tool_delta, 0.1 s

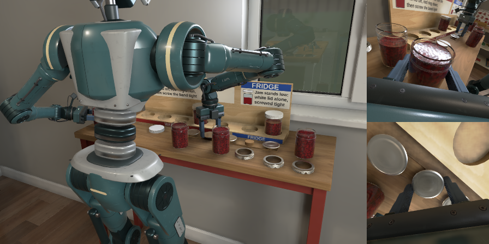R 91 503 1167, -1 100 -1, 91 1 41, 64. L -416 463 1339, 98 18 13, 13 1 -99, 68. Base. Camera 531, -2 36 93, 100 5 0

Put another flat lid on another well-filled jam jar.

R500500500500500500497 L524521529491500502490
